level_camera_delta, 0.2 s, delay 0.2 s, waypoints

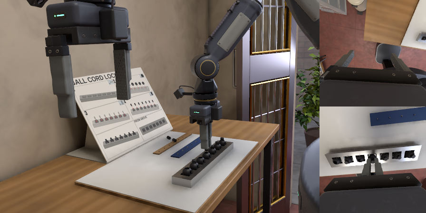R 120 296 868, 0 100 1, 53 -1 85, 11. L -86 72 418, 0 100 0, 45 0 89, 110. Camera 369, -1 20 98, 100 5 0

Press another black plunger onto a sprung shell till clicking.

R499519500499498501496 L500500501
